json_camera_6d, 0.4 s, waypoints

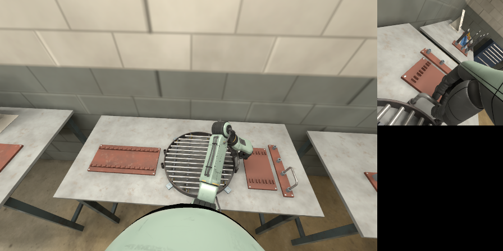R 271 159 880, 2 68 74, 100 1 -3, 8, tips 19 41 149, 31 69 150, 8 68 150, -13 52 68. Head -3 49. Camera 873, 0 -66 -75
{"arm": {"position": [0.271, 0.159, 0.880], "rotation": [0.027, -0.737, 0.675, 0.999, 0.007, -0.032], "gripper": 0.008, "thumb": [0.019, 0.041, 0.149], "index": [0.031, 0.069, 0.150], "middle": [0.008, 0.068, 0.150], "ring": [-0.013, 0.052, 0.068]}, "head": [-0.056, 0.849]}

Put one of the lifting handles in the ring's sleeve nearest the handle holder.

{"arm": {"position": [0.279, 0.147, 0.861], "rotation": [0.027, -0.737, 0.675, 0.999, 0.006, -0.032], "gripper": 0.021, "thumb": [0.019, 0.035, 0.149], "index": [0.031, 0.076, 0.150], "middle": [0.008, 0.075, 0.150], "ring": [-0.014, 0.051, 0.072]}, "head": [-0.056, 0.849]}
